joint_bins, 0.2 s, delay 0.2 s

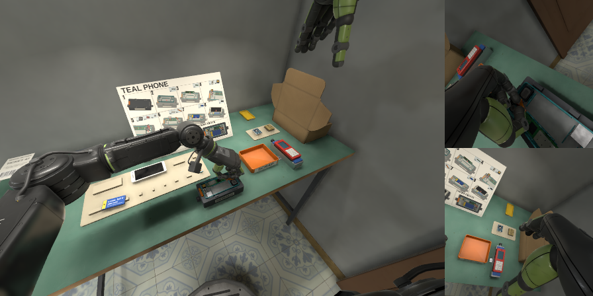R joints -13 134 53 94 -64 83 -142, 421 -256 419, 0 0 -100, 100 0 0, 96, tips 15 -12 123, 21 106 124, 4 106 125, -13 107 122, -28 104 102. L joints 81 16 -87 88 101 -55 -32, 433 -94 34, 0 -5 -100, 12 99 -5, 0, tips 18 -37 106, 18 -58 108, 6 -44 75, -10 -40 66, -21 -39 60. Torso joints 361. Base. Head -10 42. Camera 104 -15 486, 73 -12 -67, -17 -99 0

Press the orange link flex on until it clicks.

128 128 128 128 128 128 128 255 128 128 128 128 128 128 128 128 128 128 128 128 128 128 128 127 128 129 126 131 125 122 0 127 128 129 128 128 128 128 128 128 128 128 128 128 128 128 128 128 128 128 128 128
